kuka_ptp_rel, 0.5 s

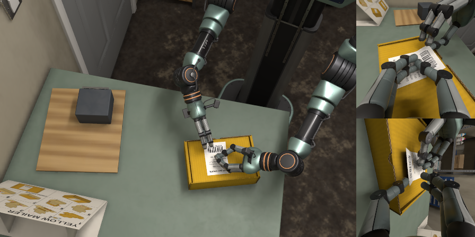R joints -6 0 87 -124 49 115, 509 -92 106, 58 62 -52, 46 27 84, 23, tips 0 -22 146, 12 18 146, -12 18 147. L joints 22 -7 47 59 -69 -13, 534 -28 97, 13 -87 -48, -99 -14 0, 0, tips 0 6 145, 12 -4 146, -12 -1 144. Torso joints 881. Base. Camera 994 21 1278, -40 -18 -90, -44 90 1

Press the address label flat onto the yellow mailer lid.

R: PTP_REL {A1 -0.41, A2 0.88, A3 0.45, A4 0.74, A5 0.07, A6 0.11}
R: GRIP(17.7)
R: SET_thumb({thumb_x 0.0, thumb_y 0.2, thumb_z 0.7})
L: PTP_REL {A1 0.32, A2 0.14, A3 -0.61, A4 0.30, A5 0.04, A6 -0.27}
